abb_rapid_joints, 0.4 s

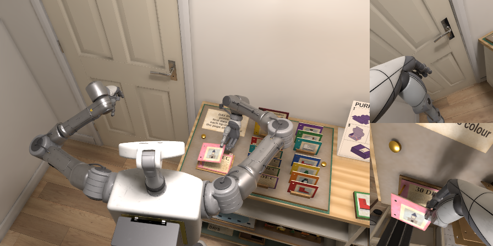R joints 72 50 -80 83 126 -99 74, 515 -194 111, -91 39 -14, 6 -23 -97, 0, tips 17 43 134, 26 56 136, 6 57 135, -11 58 131. L joints 39 68 -18 131 60 -94 55, 585 336 290, 0 0 -100, -100 0 0, 104, tips 9 10 133, 25 -112 135, 7 -113 135, -11 -113 131. Torso joints 715. Base. Camera -467 -243 1523, 61 14 -78, 15 -99 -6
T_ROB_R: MoveAbsJ [72.3,49.7,-80.4,82.8,126.1,-98.5,74.2], vmax, fine, tool0;
T_ROB_R: g_MoveTo 0.0;
T_ROB_R: Set_thumb [17.4,43.4,133.8];
T_ROB_R: Set_index [26.2,56.4,135.8];
T_ROB_R: Set_middle [5.9,56.8,135.4];
T_ROB_R: Set_ring [-11.2,57.5,130.6];
T_ROB_L: MoveAbsJ [39.4,68.4,-18.4,130.6,60.0,-94.1,54.8], vmax, fine, tool0;
T_ROB_L: g_MoveTo 103.7;
T_ROB_L: Set_thumb [8.8,9.9,133.1];
T_ROB_L: Set_index [24.9,-112.5,134.8];
T_ROB_L: Set_middle [6.5,-112.5,135.3];
T_ROB_L: Set_ring [-11.4,-113.2,131.3];
Set_torso [715.3];
Set_base [0.0,0.0,0.0];

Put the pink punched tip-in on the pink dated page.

T_ROB_R: MoveAbsJ [72.0,48.9,-81.8,81.9,125.7,-97.2,73.0], vmax, fine, tool0;
T_ROB_R: Set_thumb [21.3,63.9,125.1];
T_ROB_R: Set_index [23.2,45.6,131.4];
T_ROB_R: Set_middle [5.6,49.1,131.5];
T_ROB_R: Set_ring [-11.2,58.0,130.6];
Set_base [0.0,-0.1,0.0];
